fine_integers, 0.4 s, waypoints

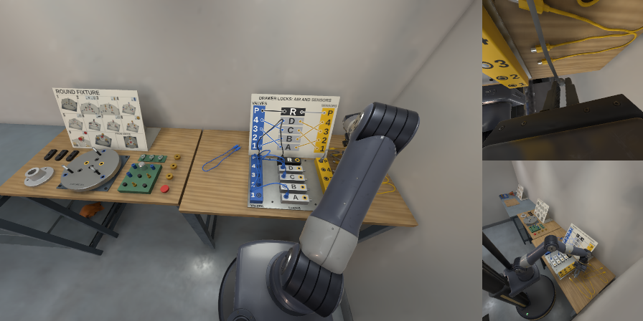R 424 -312 91, -66 -24 -71, 34 -94 0, 13. Base. Camera 17 157 663, 63 4 -78, 6 -100 0
42442,-31248,9056,27424,4832,-11296,1329,0,0,0

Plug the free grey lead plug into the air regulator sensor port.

44729,-26717,23359,29582,4230,-7018,0,-1,-4,0
